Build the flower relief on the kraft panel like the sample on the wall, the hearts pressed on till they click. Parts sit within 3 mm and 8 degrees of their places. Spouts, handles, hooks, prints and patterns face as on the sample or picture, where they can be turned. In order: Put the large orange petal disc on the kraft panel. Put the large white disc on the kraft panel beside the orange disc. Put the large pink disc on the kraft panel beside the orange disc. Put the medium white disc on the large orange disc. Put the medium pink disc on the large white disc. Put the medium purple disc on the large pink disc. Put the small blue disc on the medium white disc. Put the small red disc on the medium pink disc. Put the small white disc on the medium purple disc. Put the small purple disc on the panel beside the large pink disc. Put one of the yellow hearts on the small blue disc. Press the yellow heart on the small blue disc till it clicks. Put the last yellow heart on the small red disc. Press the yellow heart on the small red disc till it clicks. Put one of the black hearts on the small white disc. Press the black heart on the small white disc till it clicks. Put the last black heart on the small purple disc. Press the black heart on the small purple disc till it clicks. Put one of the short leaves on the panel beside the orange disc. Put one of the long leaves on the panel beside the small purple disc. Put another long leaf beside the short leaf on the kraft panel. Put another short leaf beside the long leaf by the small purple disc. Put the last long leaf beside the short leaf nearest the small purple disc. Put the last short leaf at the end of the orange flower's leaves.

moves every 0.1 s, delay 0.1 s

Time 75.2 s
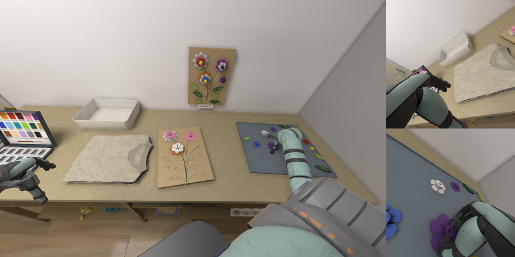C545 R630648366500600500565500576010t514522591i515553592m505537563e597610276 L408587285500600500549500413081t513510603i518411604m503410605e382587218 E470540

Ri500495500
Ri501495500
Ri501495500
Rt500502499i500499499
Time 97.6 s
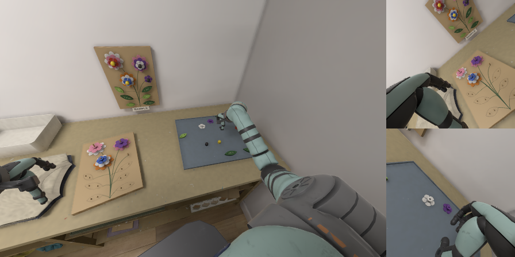C545 R548627386499600499482500598017t514519590i514560592m505537562e580608299 L409587285500600500549500413081t513510603i518411604m503410605e382587218 E470540

R544501521501501500500
R544504521501502500500
R544507521
R542509520
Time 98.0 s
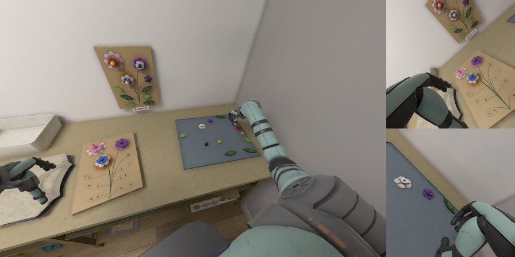C545 R568629396499600499484500599017t514519590i514560592m505537562e586602302 L408587285500600500549500413081t513510603i518411604m503410605e382587218 E470540

R540511519501501499500
R534512517
R520514510
R507514502
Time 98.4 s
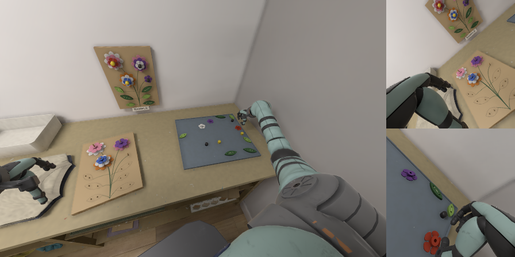C545 R585635404499600500485500599017t514519590i514560592m505537562e587596308 L408587285500600500549500413081t513510603i518411604m503410605e382587218 E470540

R501508499
hold
hold
hold
hold
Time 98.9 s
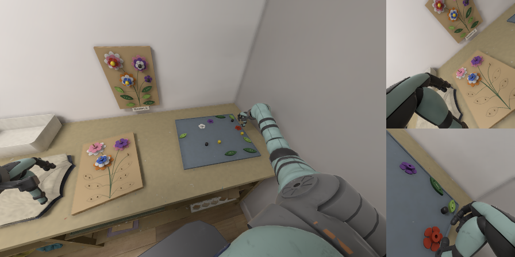C545 R586638404500600500485500599017t514519590i514560592m505537562e586596308 L408587285500600500549500413081t513510603i518411604m503410605e382587218 E470540

hold
hold
R499498498
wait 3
R499504499
R499511499
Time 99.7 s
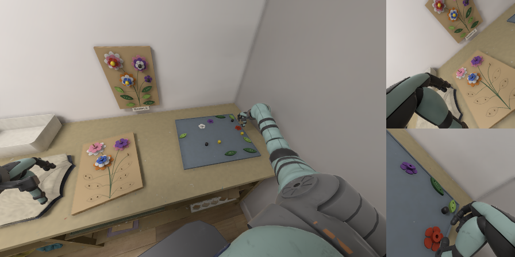C545 R586638404500600500485500599017t514519590i514560592m505537562e586596308 L408587285500600500549500413081t513510603i518411604m503410605e382587218 E470540

R500516499500501500500
R500516498
R500513498
R500508498
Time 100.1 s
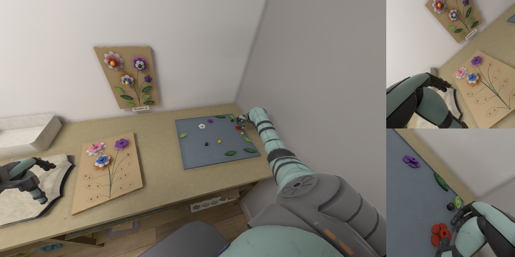C545 R585645404500600500486500599017t514519590i514560592m505537562e585597308 L408587285500600500549500413081t513510603i518411604m503410605e382587218 E470540

R500503499
hold
hold
Rt500503500i500498500
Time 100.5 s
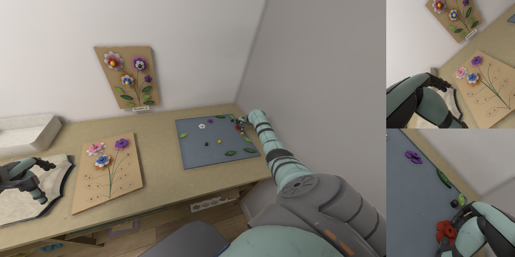C545 R586648404500600500486500599017t514519590i514559591m505537562e584597309 L408587285500600500549500413081t513510603i518411604m503410605e382587218 E470540

Rt500505500i500495500
hold
Rt500503500i500495500
Rt500502500i500495500
Rt500502500
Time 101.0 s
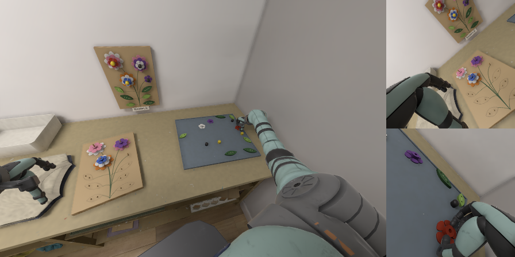C545 R586648404500600500486500599010t514523591i515555591m505537562e584597309 L409587285500600500549500413081t513510603i518411604m503410605e382587218 E470540

Rt500499500
Rt500500499i500499499
Rt500502498i500497498m500500497
R499497498
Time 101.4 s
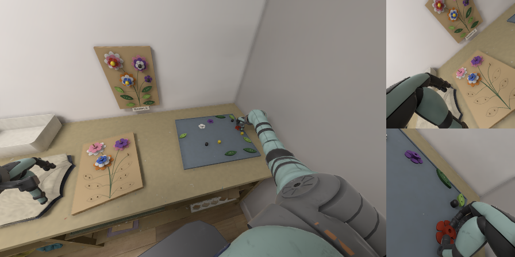C545 R586648404500600500486500599009t514523591i515552591m505537562e584597309 L408587285500600500549500413081t513510603i518411604m503410605e382587218 E470540

R499495498t500504499i500497499
R500490499m500500497
R500482499i500496499
R500469499i501496499m500500497
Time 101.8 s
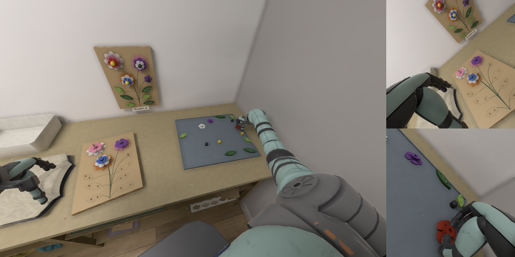C545 R585647404500600500486500599007t514525590i515552591m505537558e584597308 L409587285500600500549500413081t513510603i518411604m503410605e382587218 E470540

R498459498
R487459496
R474466495m500500498
R461479493e489508501
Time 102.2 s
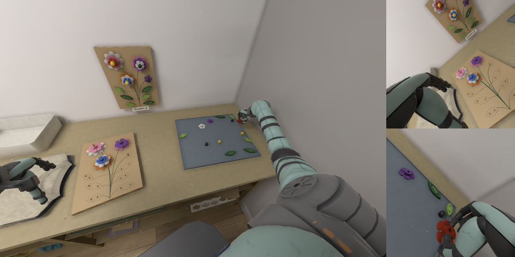C545 R583632403500600500486500599007t514525590i515551592m506537556e587595308 L408587285500600500549500413081t513510603i518411604m503410605e382587218 E470540

R451492492
R449498492
R453499492
R465498493
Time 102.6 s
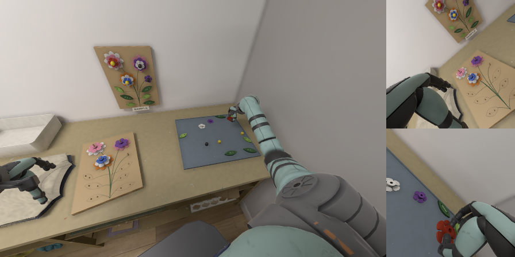C545 R563627401500600500486500599007t514525590i515551592m506537554e582600308 L409587285500600500549500413081t513510603i518411604m503410605e382587218 E470540

R477498495
R488498497
hold
hold
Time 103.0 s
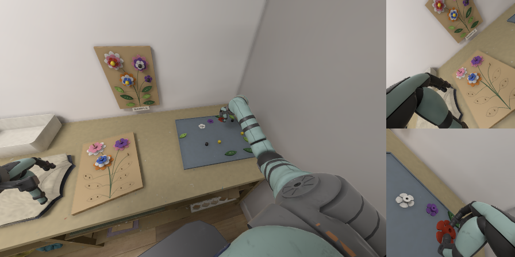C545 R552627399500600500486500599007t514525590i515551592m506537554e577602308 L409587285500600500549500413081t513510603i518411604m503410605e382587218 E470540

hold
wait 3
R501499499
hold
hold
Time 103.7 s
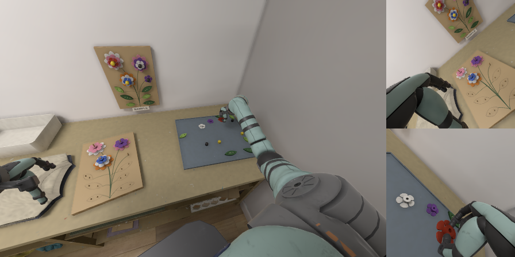C545 R552627399500600500486500599007t514525590i515551592m506537554e577602308 L409587285500600500549500413081t513510603i518411604m503410605e382587218 E470540

hold
B500500503
B502501513
B505503528
B507505542
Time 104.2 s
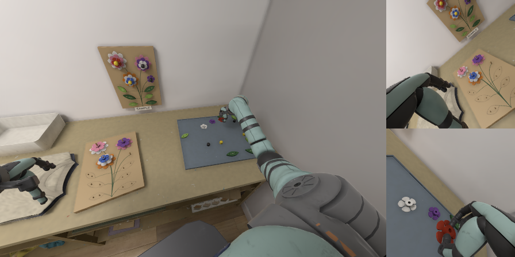C545 R552627399500600500486500599007t514525590i515551592m506537554e578602308 L408587285500600500549500413081t513510603i518411604m503410605e381587219 E470540

B508506552
R498497498t501503499i500495498 B510507561
B511508568
B511508571
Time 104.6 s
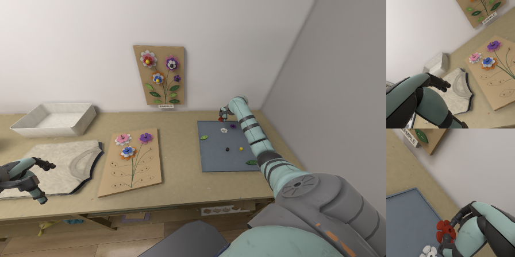C545 R552627399500600500486500599007t515525590i515551592m506537554e580602306 L408587285500600500549500413081t513510603i518411604m503410605e383587221 E470540

B511508571
B511508568
B510507562
B508506552
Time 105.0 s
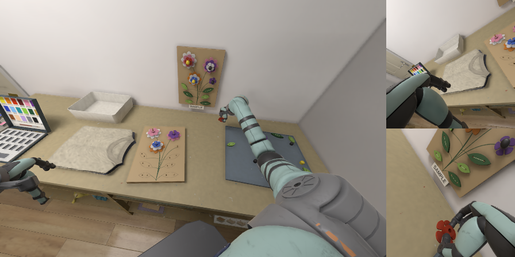C545 R552627399500600500486500599007t515525590i515551592m506537554e580602306 L409587285500600500549500413081t513510603i518411604m503410605e383587220 E470540

B506505541
B504503528
B502502513
hold
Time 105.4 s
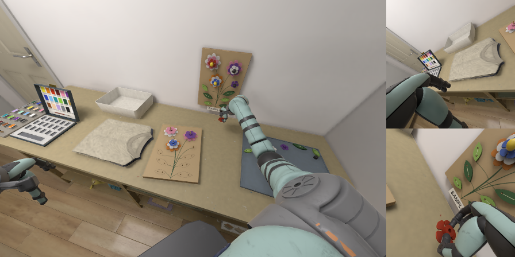C545 R553627399500600500486500599007t515525590i515551592m506537554e579602308 L409587285500600500549500413081t513510603i518411604m503410605e383587218 E470540

hold
hold
hold
hold
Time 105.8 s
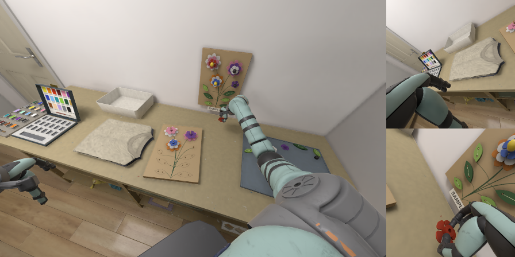C545 R552627399500600500486500599007t515525590i515551592m506537554e577602308 L409587285500600500549500413081t513510603i518411604m503410605e382587218 E470540

hold
hold
R491498497
R480498496
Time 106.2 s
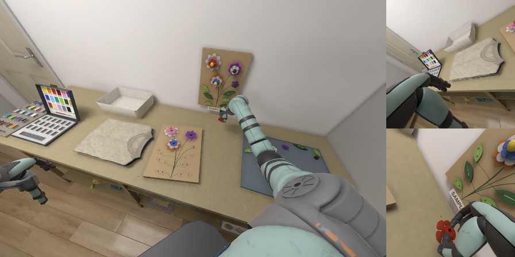C545 R552627399500600500486500599007t515525590i515551592m506537554e577602308 L409587285500600500549500413081t513510603i518411604m503410605e382587218 E470540

R467498495500501500500
R457498493
R452498492500501500500
R450498492500501500500
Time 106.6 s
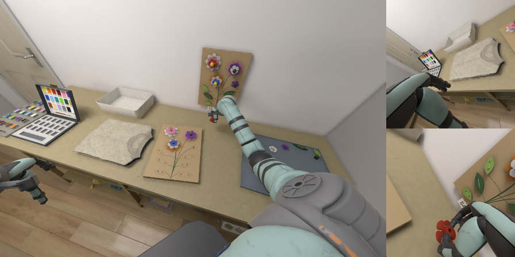C545 R536627397500600500487500599007t515525590i515551592m506537554e570604309 L409587285500600500549500413081t513510603i518411604m503410605e382587218 E470540

R450498491500501500500
R450498491500501501500
R451498492500502501500
R451498492
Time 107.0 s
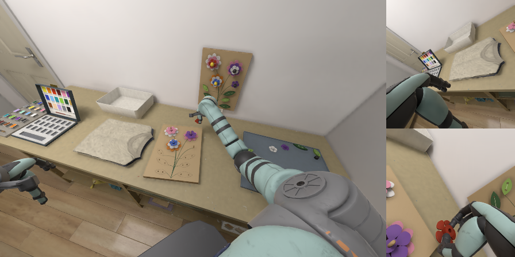C545 R514627394500600500489500599007t515525590i515551592m506537554e557605311 L409587285500600500549500413081t513510603i518411604m503410605e382587218 E470540

R450498491501501500500
R450498491501501500500
R451499492501501500500
R453499492501501500500
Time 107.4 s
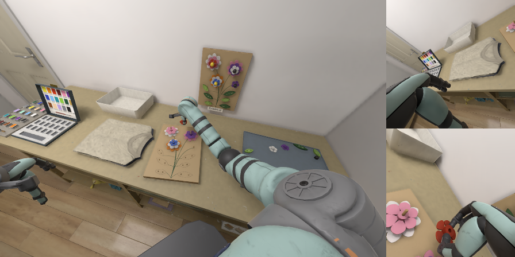C545 R491627391500600500491500600007t515525590i515551592m506537554e542604312 L409587285500600500549500413081t513510603i518411604m503410605e382587218 E470540

R461503493501501500500
R472508495502501500500
R485513497
R496514498
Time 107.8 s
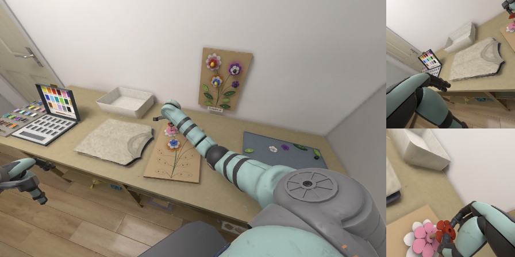C545 R476630389501600503493498600007t515525590i515551592m506537554e530600313 L409587285500600500549500413081t513510603i518411604m503410605e382587218 E470540

R501508499t499502499i501495497
R502502499
hold
hold
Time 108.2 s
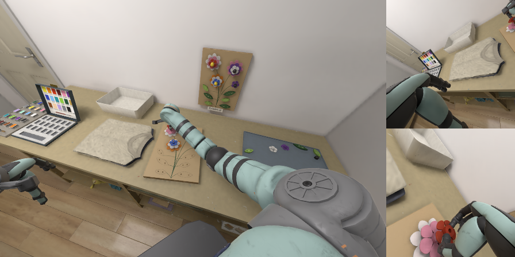C545 R475634389501600503493497600007t515525590i515551591m506537554e529601312 L409587285500600500549500413081t513510603i518411604m503410605e382587218 E470540

R501499500499500500500
R502500500498500501500
R502501500498500501500
R502502499
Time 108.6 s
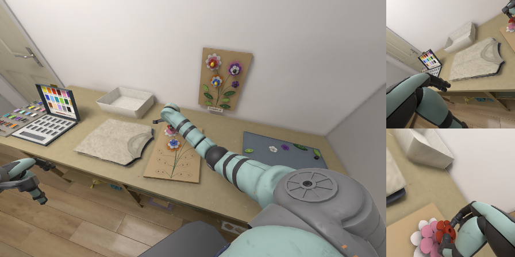C545 R475634389500600501493499600007t515525590i515551591m506537554e529600312 L409587285500600500549500413081t513510603i518411604m503410605e382587218 E470540

R501503499499501500500
R501503499
R501501499500500500500
hold
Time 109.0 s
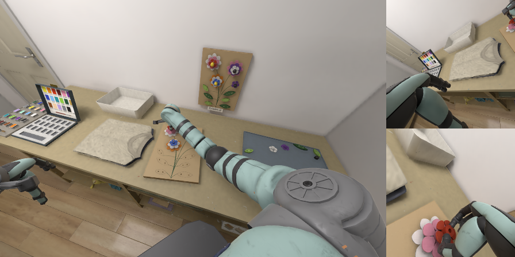C545 R475636389500600499494501600007t515525590i515551591m506537554e529600312 L409587285500600500549500413081t513510603i518411604m503410605e382587218 E470540

hold
hold
R501502499
R501507499
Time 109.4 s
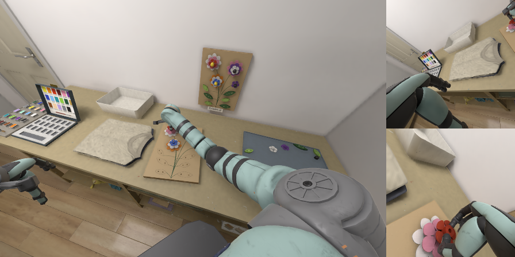C545 R475636389500600500493500600007t515525590i515551591m506537554e529600312 L409587285500600500549500413081t513510603i518411604m503410605e382587218 E470540

R501507499500501500500
R501505499
hold
R501500499t500502500i501496498
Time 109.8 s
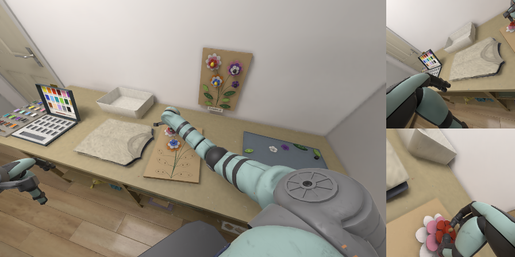C545 R475640389500600499494501600007t515525590i515551591m506537554e529601312 L409587285500600500549500413081t513510603i518411604m503410605e382587218 E470540

Rt500501500i500499500
Rt500499500i500501500
hold
Rt500498500i500502500
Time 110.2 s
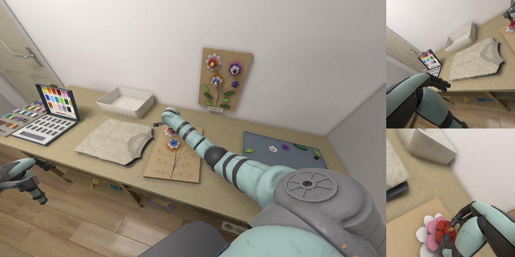C545 R475640389500600499494501600008t515524591i515552592m506537554e529601312 L409587285500600500549500413081t513510603i518411604m503410605e382587218 E470540

Rt500497500i500503500
Rt499495500i499505500
hold
Rt499498500i499504500
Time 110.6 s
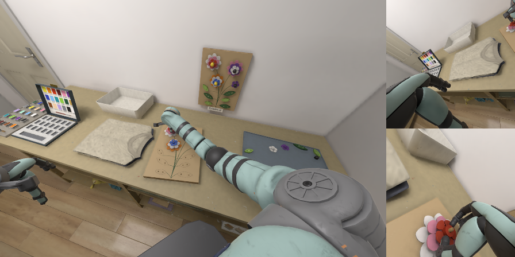C545 R475640389500600499494501600014t514520591i515555591m506537554e529601312 L409587285500600500549500413081t513510603i518411604m503410605e382587218 E470540

hold
R501497500
R501489500
R502479499i500502500m500500502e502497504
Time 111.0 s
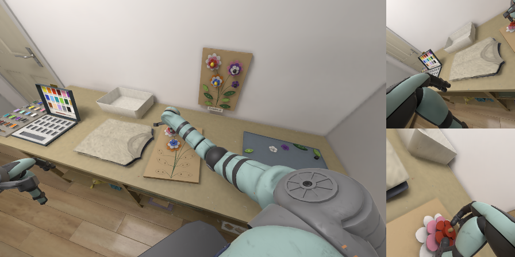C545 R475639389500600499494501600017t514519591i514558591m506537554e529601312 L409587285500600500549500413081t513510603i518411604m503410605e382587218 E470540

R510470497m500500505e507500503
R520467496500501500500i500501500m500499506e511504500
R534479493m500500505e519511495
R547492491500502500500m500500504
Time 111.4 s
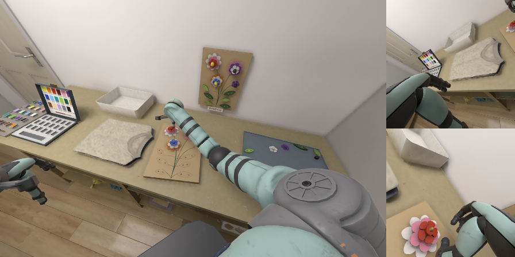C545 R481627388500600500495500600017t514519591i514560591m506536559e532601312 L409587284500600500549500413081t513510603i518411604m503410605e382587218 E470540

R552498491
R553499490500502500500
R553499490500502499500
R552500491500502499500
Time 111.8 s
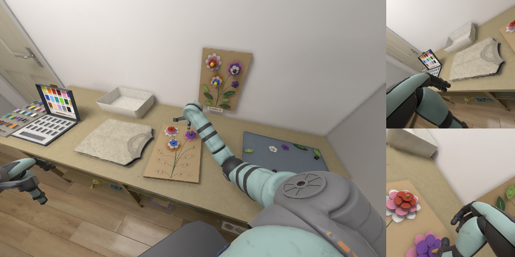C545 R503627383499600500498500600017t514519591i514560591m506536562e545610306 L409587285500600500549500413081t513510603i518411604m503410605e382587218 E470540

R552499491499502500500
R552499490499502500500e534506487
R552499490500502499500
R552499490500503499500
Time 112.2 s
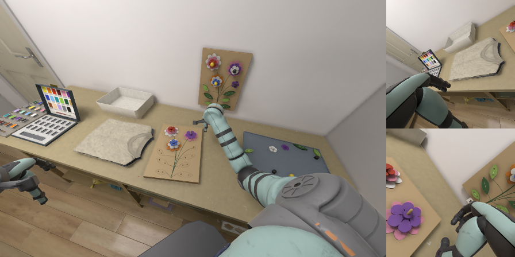C545 R526627379500600500500500600017t514519591i514560591m506536562e560614300 L409587285500600500549500413081t513510603i518411604m503410605e382587218 E470540

R551499491
R551499491500502500500
R551499490500502500500
R552498490500502499500
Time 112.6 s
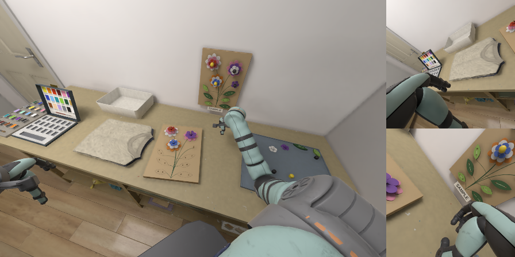C545 R549627375500600500504500600017t514519591i514560591m506536562e574616292 L409587285500600500549500413081t513510603i518411604m503410605e382587218 E470540

R551498490500502499500
R551499490499502500500
R551500491500502500500
R551500491500502500500
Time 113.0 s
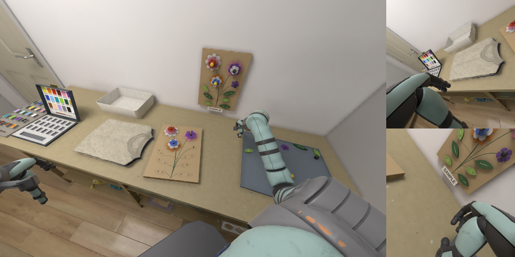C545 R572627371500600500506500600017t514519591i514560591m506536562e587614284 L408587285500600500549500413081t513510603i518411604m503410605e382588218 E470540

R550501490500502500500
R550503490500502499500
R550504490500502499500
R550505490500502500500
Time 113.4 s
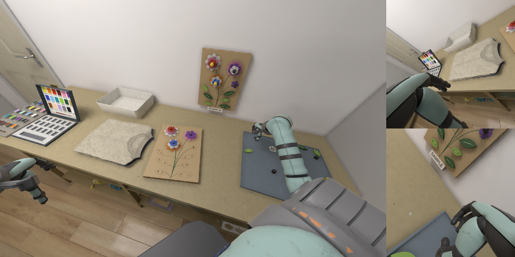C545 R594629367500600500509500600017t514519591i514560591m506536562e597610276 L408587285500600500549500413081t513510603i518411604m503410605e382588218 E470540

R550506490500503500500
R549508490
R547508491500502499500e508495494
R541508492e505497497
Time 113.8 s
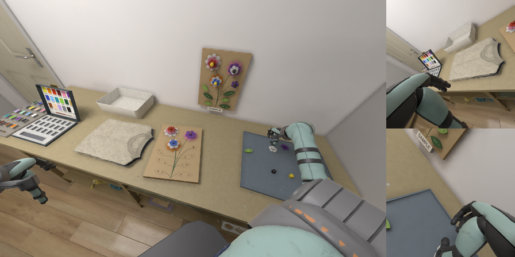C545 R616632363499600500512500599017t514519591i514560591m506536562e603607270 L408587285500600500549500413081t513510603i518411604m503410605e382588218 E470540

R525512494500501499500
R510514497
R502508498
hold
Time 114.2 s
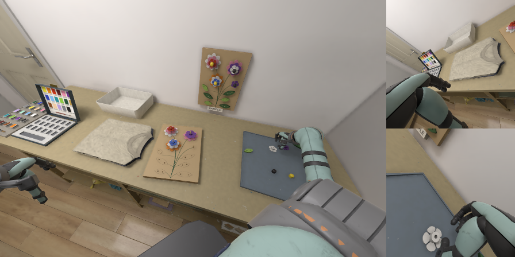C545 R626638361499600500513501599017t514519591i514560591m506536562e604606269 L408587285500600500549500413081t513510603i518411604m503410605e381587218 E470540

R499499499
hold
R500499499
R500505499
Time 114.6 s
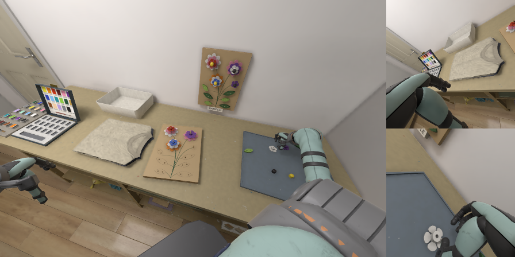C545 R626638361500600500514500599017t514519591i514560591m506536562e604606269 L408587285500600500549500413081t513510603i518411604m503410605e382587218 E470540

R499511499
R499515499
R499516498
R499513498
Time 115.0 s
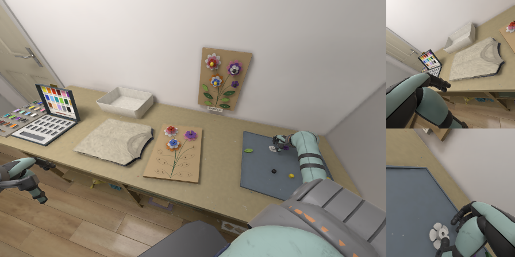C545 R626644361500600499513501599017t514519591i514560591m506536562e602608269 L408587285500600500549500413081t513510603i518411604m503410605e382587218 E470540

R500508499
R500504499
hold
hold
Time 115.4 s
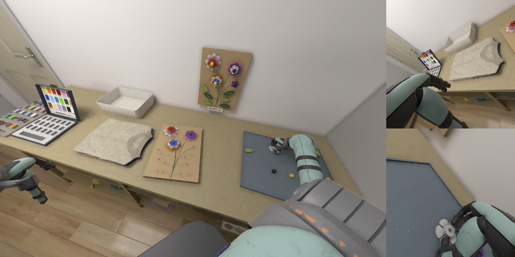C545 R626648361500600500514500599017t514519591i514560591m506536562e601609269 L408587285500600500549500413081t513510603i518411604m503410605e382587218 E470540

Rt500503500i500498501
Rt501505500i501496501
Ri501495501
Ri500495500
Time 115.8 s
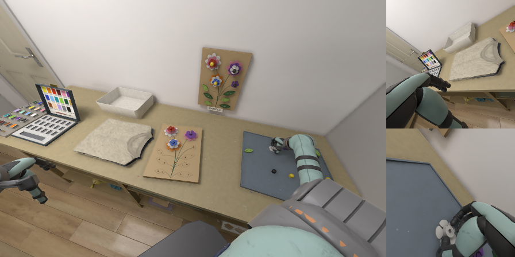C545 R626648361500600500514500599012t514522591i515557592m506536562e601609269 L408587285500600500549500413081t513510603i518411604m503410605e382587218 E470540

Rt500499500i500495500
Rt499497500i500495500
Ri500495500
Ri501495500
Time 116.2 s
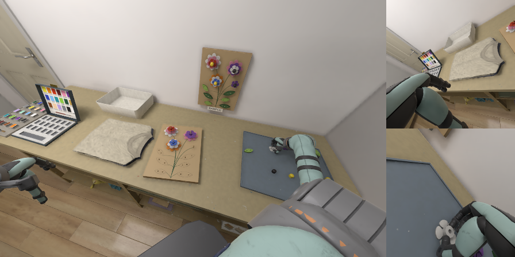C545 R626648361500600500514500599010t514521591i515551591m506536562e601609269 L408587285500600500549500413081t513510603i518411604m503410605e382587218 E470540

Ri501495500
Rt500502499i500500499
Rt501505498i500499498m500500498
Rm500500497
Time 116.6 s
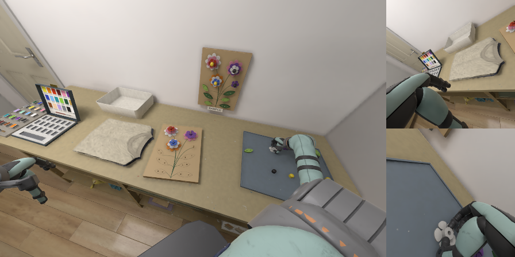C545 R626648361500600500514500599009t514520591i516548591m506536562e601609269 L408587285500600500549500413081t513510603i518411604m503410605e382587218 E470540

Ri501497499
Ri501496499m500500497
Rt499502500
Rm500500497
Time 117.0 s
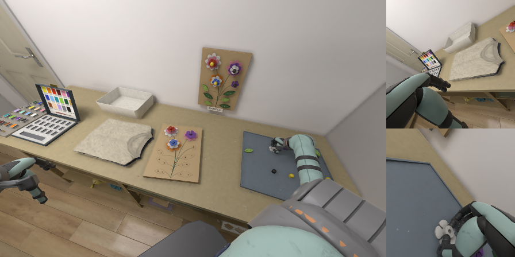C545 R626648361500600500514500599007t515523590i516549592m506537558e601609269 L408587285500600500549500413081t513510603i518411604m503410605e382587218 E470540

hold
hold
R500498499m500500498
R500496499
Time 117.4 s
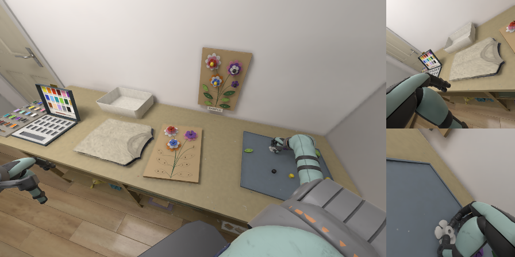C545 R626648361500600500514500599007t514523591i516550592m506537556e601609269 L408587285500600500549500413081t513510603i518411604m503410605e382587218 E470540

R500491499
R499484500
R496472500
R490463500501499500500
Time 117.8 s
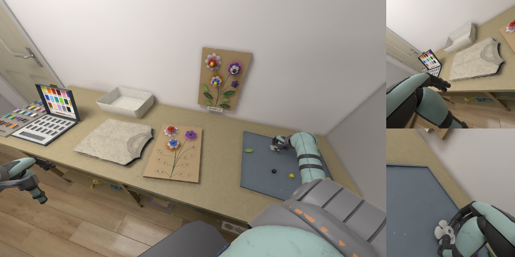C545 R625643361500600500514500599007t514523591i516550592m506537555e602608269 L408587285500600500549500413081t513510603i518411604m503410605e382587218 E470540

R475467502501496500500e502497503
R460475505500493500500e497501507
R452482507500492500500e495502509
R450487508500491501500e493503510
